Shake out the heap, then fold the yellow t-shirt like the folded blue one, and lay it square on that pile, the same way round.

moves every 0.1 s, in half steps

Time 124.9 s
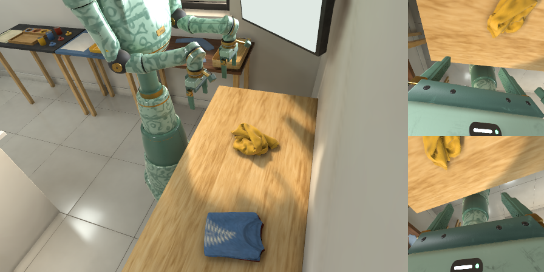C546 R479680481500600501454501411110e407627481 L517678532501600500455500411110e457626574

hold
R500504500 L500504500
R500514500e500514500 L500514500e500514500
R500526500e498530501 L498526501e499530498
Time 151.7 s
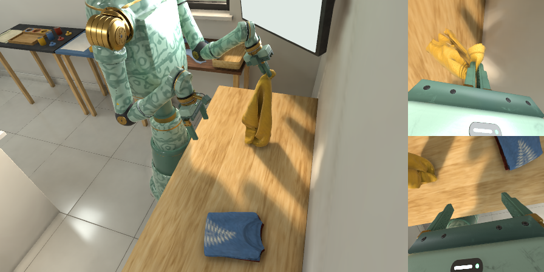C546 R481679435524597491466500406110e408667449 L557666498547587483574451455005e483657547

R500458500e500458500 L500456500e500458500
R500460500e499458498 L500458500e498458501
R500458500e500460500 L500460500e500458500
R498458501e500458500 L498460501e498458501
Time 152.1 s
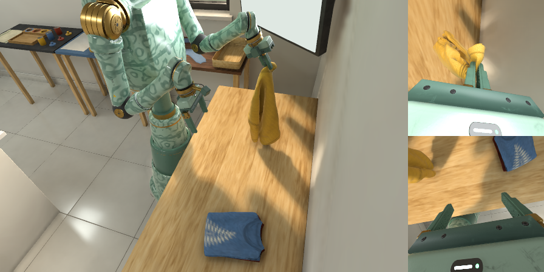C546 R482669435525597491466500406110e409658449 L557656498547587483574451455005e483648547

R498458501e500458500 L498458501e500458500
R500460500e499458498 L500458500e500458500
R500458500e500460500 L500458500e500458500
R500458500e501458502 L500456500e500458500
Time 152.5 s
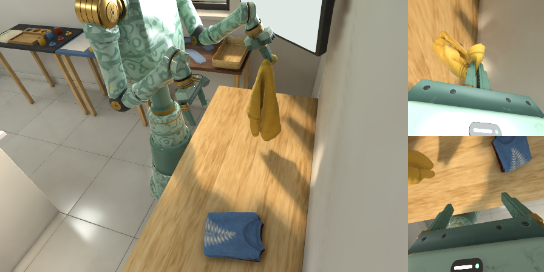C546 R481660435524597491466500406110e409649449 L557647498547587483574451455005e483639547

R500458500e500458500 L498458501e500458500
R498458501e499458498 L498458501e500458500
R498460501e498458497 L500460500e500460500
R498460501e500460500 L500460500e500460500
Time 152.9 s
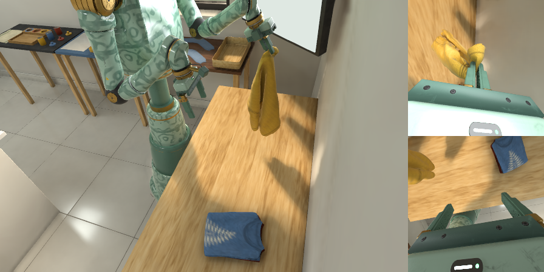C546 R481653435524597491466500406110e408639449 L557640498547587483574451455005e483629547

R500460500e501460502 L500458500e500460500
R500460500e500460500 L498458501e500460500
R500460500e499460498 L498460501e500460500
R498460501e500460500 L498460501e500460500
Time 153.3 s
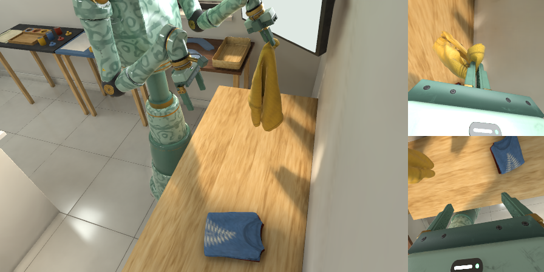C546 R481643435524597491466500406110e408631449 L557630498547587483574451455005e483621547

R498458501e500460500 L500458500e500458500
R500462500e498458497 L500462500e498460501
R500468500e491458489 L500470500e499462506
R498476501e491464489 L498476501e500468507
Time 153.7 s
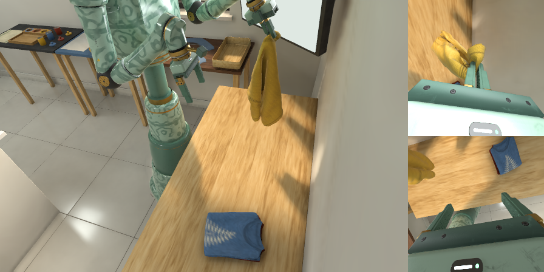C546 R481635435524597491466500406110e408622448 L558622498547587483574451455005e483612548

R498482501e495478496 L497482499e501480504
R500490500e500490500 L500490500e500490500
hold
L500496500
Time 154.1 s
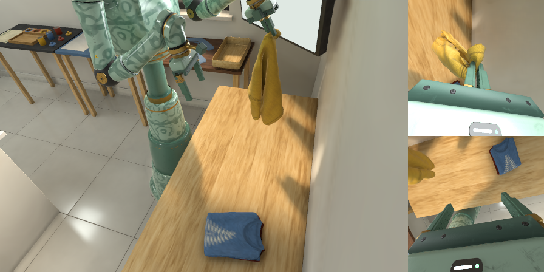C546 R481634436524597491466500406110e407618448 L557621498547587483574451455005e483609548

hold
hold
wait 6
R499500503
R505510511497500492500 L498496497
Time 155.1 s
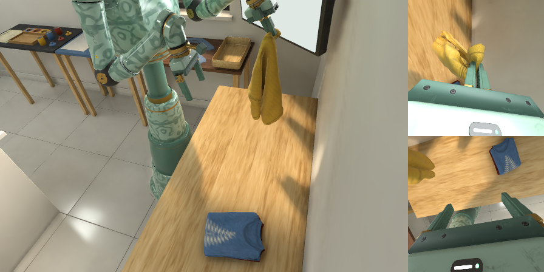C546 R482634436525596491466500406110e407618448 L557621498547587483574451455005e483609548

R513520520496500486497 L496494491497498499500
R515524523495500482500 L494490487497496499500
R515524523494500480500 L493490486497496499500
R515524523494500480500 L494490483497496499500e503496493
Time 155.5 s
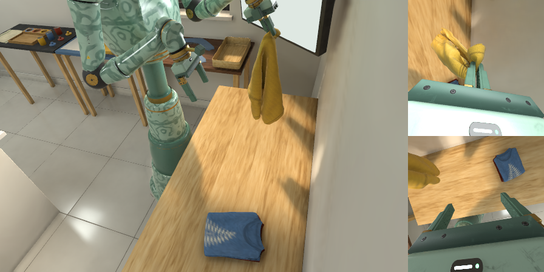C546 R485639440536592487466500406107e399617443 L556619496548586482575450457005e482609546

R516524525494500480496 L494490483497496499500e507496500
R517524527494500480500 L495490482496496501500e508496497
R516522525494500480500 L493488478493496500500e506496494
R514524525492500481500 L491484472e502494489
